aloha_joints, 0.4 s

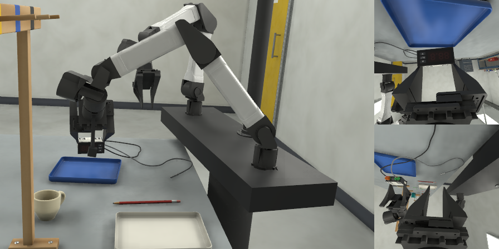R joints 19 -7 126 44 49 -62, 296 -130 172, -1 69 -72, -100 3 3, 32. L joints 16 42 79 41 43 -66, 502 71 110, 0 -76 -65, 100 0 1, 70. Camera 599 1205 464, -31 -92 -25, -95 30 8
[0.282, 0.725, 1.382, 0.713, 0.753, -1.154, 0.93, 0.337, -0.121, 2.197, 0.766, 0.853, -1.082, 0.42]

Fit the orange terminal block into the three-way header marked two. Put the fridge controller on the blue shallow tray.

[0.274, 0.873, 1.351, 0.638, 0.753, -1.165, 0.84, 0.334, -0.121, 2.197, 0.786, 0.848, -1.099, 0.42]
